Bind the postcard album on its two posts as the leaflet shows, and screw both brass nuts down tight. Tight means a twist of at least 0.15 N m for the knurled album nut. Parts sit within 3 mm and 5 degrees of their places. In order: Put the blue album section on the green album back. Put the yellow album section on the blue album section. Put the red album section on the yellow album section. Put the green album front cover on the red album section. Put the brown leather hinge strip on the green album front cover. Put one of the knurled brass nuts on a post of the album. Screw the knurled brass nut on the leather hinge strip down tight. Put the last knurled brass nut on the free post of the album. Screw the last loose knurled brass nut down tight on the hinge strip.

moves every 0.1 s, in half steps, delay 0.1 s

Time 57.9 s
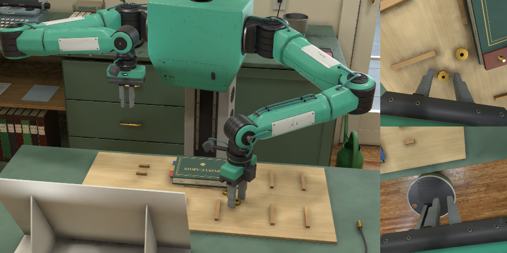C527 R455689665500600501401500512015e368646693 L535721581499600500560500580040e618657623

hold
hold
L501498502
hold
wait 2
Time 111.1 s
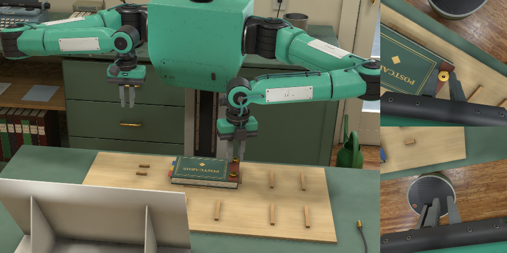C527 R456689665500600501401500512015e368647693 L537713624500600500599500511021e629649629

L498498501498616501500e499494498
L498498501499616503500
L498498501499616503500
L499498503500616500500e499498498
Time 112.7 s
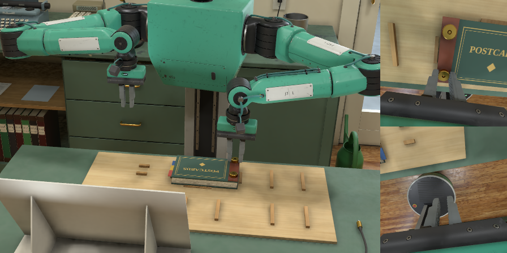C527 R456689665500600501401500512015e368647693 L537713624499600500404499530021e629645629

L499498503498616501500e500498500
L499498503500616500500
L499498503500608500500
L498498501501568502500e497496499
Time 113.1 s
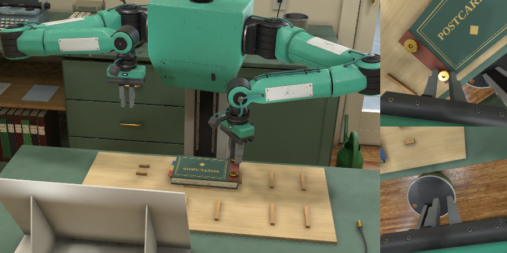C527 R455689665500600501401500512015e368647693 L537713624500600500462500593021e629645629

hold
hold
L499498503498500501500
hold
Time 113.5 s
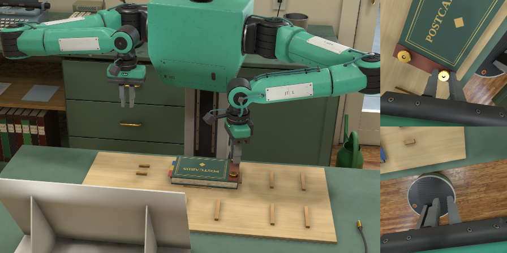C527 R456689665500600501401500512015e368647693 L537713624499600500481500598021e629644629

hold
L499498503500450500514
L498498501500400500510
L498498501500384500500e499500498
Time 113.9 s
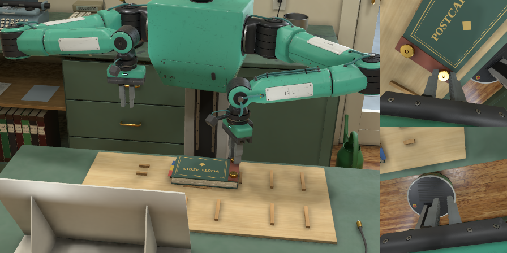C527 R456689665500600501401500512015e368647693 L537713624499600500456500590021e629645629

L498498501500384500500
L498498501500384500500
L499498503500386500500e497502499
L501498502500384500500
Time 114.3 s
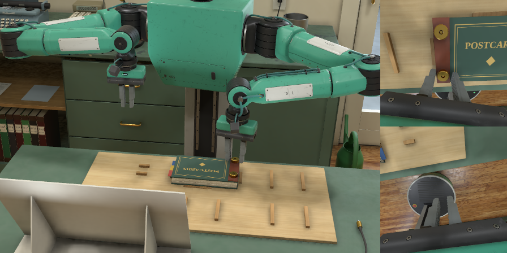C527 R455689665500600501401500512015e368646693 L537713624499600500403499523031e629646629

L501498502502382499500
L501498502502382499500
L501498502500384500500e499504498
L499500503500386500500
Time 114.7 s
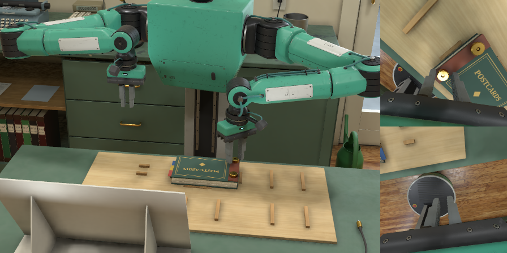C527 R455689665500600501401500512015e368647693 L537713624499600500421499439031e629647629

L499498503500384500500e499502498
L501498502500384500500
L501498502500384500500
L499500503502382499500e497504497
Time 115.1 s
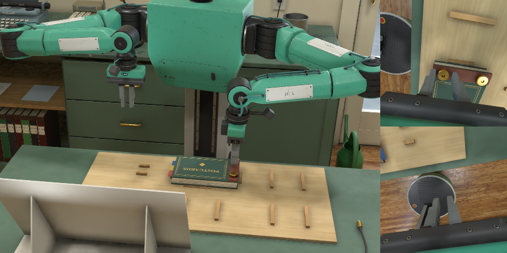C527 R455689665500600501401500512015e368647693 L537713624499600499497499400031e630647629

L499498503502384499500
L501498502500384500500
L501498502500384500500e500504500
L501498502500384500500
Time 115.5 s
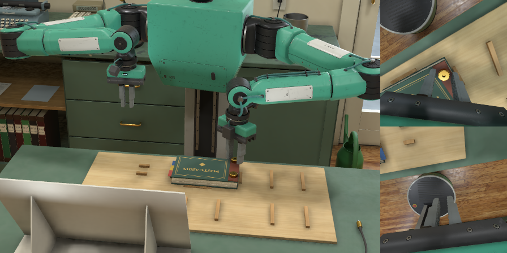C527 R455689665500600501401500512015e368647693 L537713624499600500576500435031e630649629

L499498503500384500500e499500498
L499500503500384500500
L499498503502384499500
L501498502503384501500
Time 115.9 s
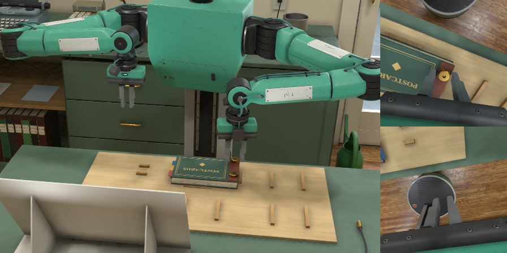C527 R455689665500600501401500512015e368647693 L537713624499600500598501518031e629649629

L501498502500384500500e500502500
L501498502500384500500
L499498503500392500469
L499500503500432500500
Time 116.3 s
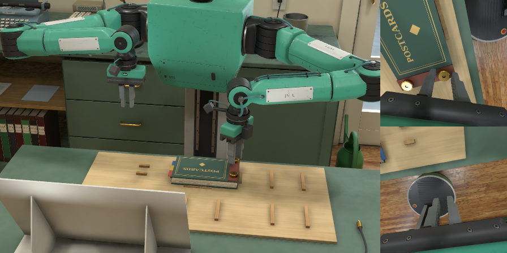C527 R455689665500600501401500512015e368647693 L537713624499600500548500588031e630650629

hold
hold
L501500502500508500500
L501500502500548500500e499492498
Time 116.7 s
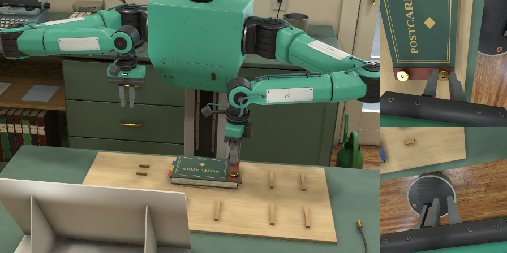C527 R456689665500600501401500512015e368647693 L537713624499600500531500595022e630651629

L501500502498594501500
L500500500498614501500
L500500500498616501500e495496498
L498500501498616501500
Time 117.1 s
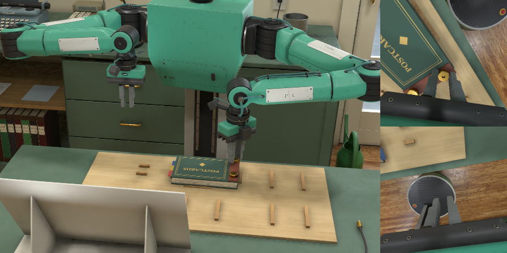C527 R455689665500600501401500512015e368647693 L537713624499600500585501553022e630650629

L498500501498616501500
L498500501498616501500e499496498
L498500501499616503500
L498500501501616502500
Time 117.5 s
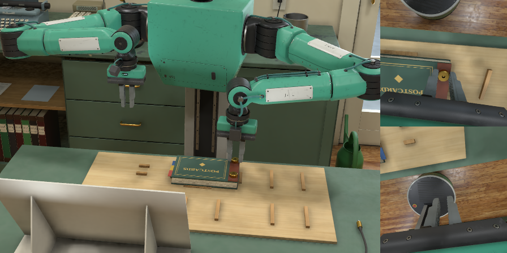C527 R456689665500600501401500512015e368647693 L537713624500600500595500467022e629649629

L498498501500616500500e494494496
L496498502499616503500
L496500502499616503500
L496498502499614503500e495494498
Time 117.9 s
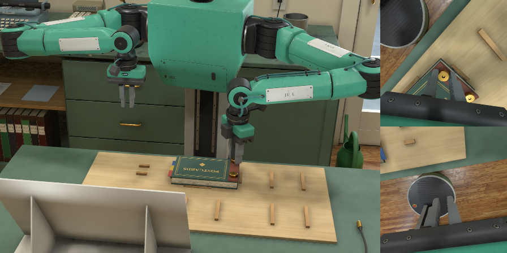C527 R456689665500600501401500512015e368647693 L537713624500600500535500406022e629648629

L496498502498616501500
L496500502498616501500
L497500503499618503500e497498499
L497498503499616503500
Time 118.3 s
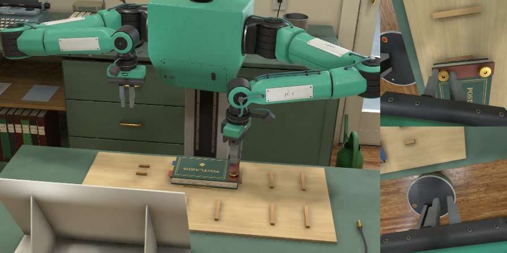C527 R456689665500600501401500512015e368647693 L537713624500600500449500414022e629647629

L497498503498616501500
L497498503498616501500e497494499
L497498503501616502500
L497500503501618502500
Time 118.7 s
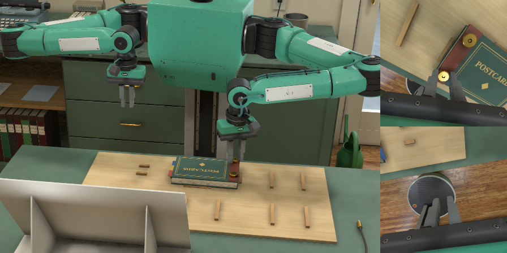C527 R456689665500600501401500512015e368647693 L537713624500600500401500485022e629646629

L497500503499618503500e503496501
L499498503499616503500
L499498503501616502500
L499498503500616500500e499494498
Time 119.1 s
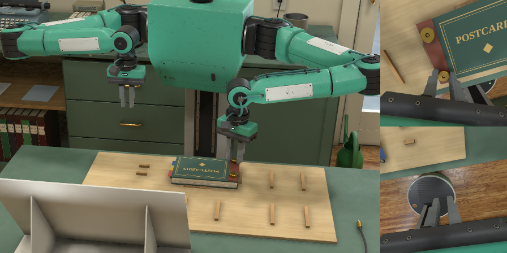C527 R455689665500600501401500512015e368647693 L537713624499600500426500567022e629645629

L499498503500608500500
L499498503501566502500
L499498503501524502500
hold
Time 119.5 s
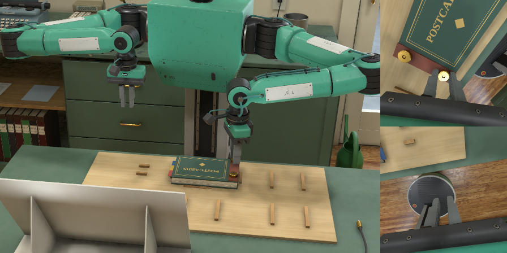C527 R455689665500600501401500512015e368647693 L537713624499600500480500598022e629645629

L501498502500500500500
L501498502500492500514
L501498502500454500509
L501498502500412500500e497500499
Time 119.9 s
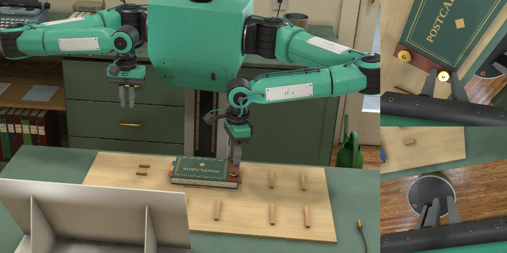C527 R455689665500600501401500512015e368647693 L537713624499600500474500597035e629645629

L499500503500394500500
L499500503500392500500
L501498502502392499500e495502498
L501498502502392499500
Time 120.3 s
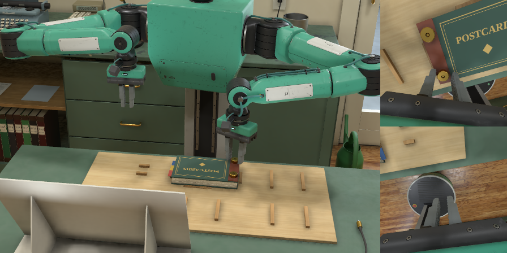C527 R455689665500600501401500512015e368647693 L537713624499600500413499549031e629646629

L501498502500392500500
L501500502500390500500
L501498502500390500500e497502497
L499500503502392499500
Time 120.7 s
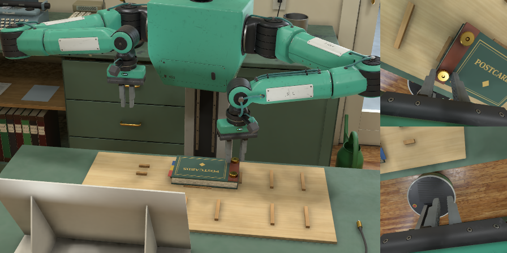C527 R456689665500600501401500512015e368647693 L537713624499600500405499468031e630647629

L499498503502392499500
L501498502499392498500e498502496
L501498502499392498500
L499498503500392500500
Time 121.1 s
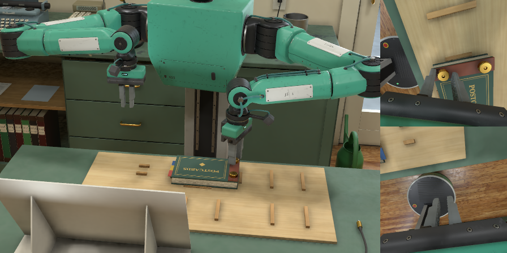C527 R455689665500600501401500512015e368647693 L537713624499600499459499409031e629647629

L499498503501392502500e500502500
L501498502500392500500
L501498502502390499500
L499500503502390499500e499506498
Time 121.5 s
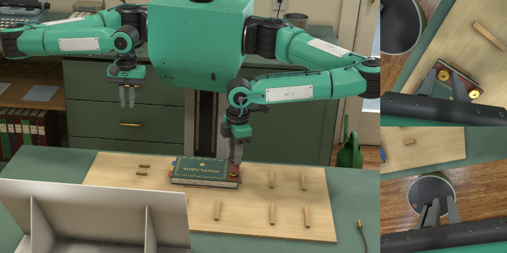C527 R455689665500600501401500512015e368647693 L537713624499600500539500408031e630648629

L500500500500392500500
L498498501500400500469
L499498503500438500500
L499498503500478500500
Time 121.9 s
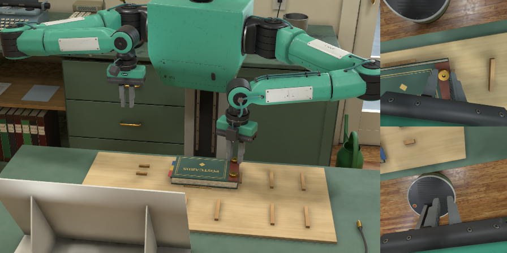C527 R456689665500600501401500512015e368647693 L537713624499600500592501461022e629649629

hold
L499498503500506500500e499494498
L499498503500538500500e497492497
L499498503500574500500
